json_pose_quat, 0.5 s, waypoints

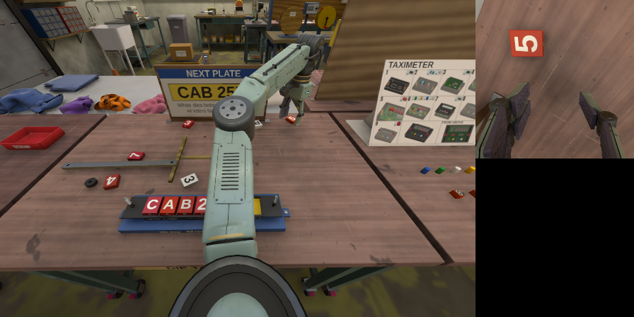R 838 -220 62, 0 0 -100, -84 -54 0, 64. Base. Head 0 45. Camera 237 0 421, 71 0 -71, 0 -100 0
{"arm": {"position": [0.838, -0.220, 0.062], "rotation": [0.001, -0.877, 0.480, 0.000], "gripper": 0.064}, "base": [0.000, 0.000, 0.000], "head": [-0.002, 0.783]}

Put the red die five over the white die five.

{"arm": {"rotation": [0.001, -0.878, 0.479, 0.001]}, "base": [0.076, -0.036, 0.000]}
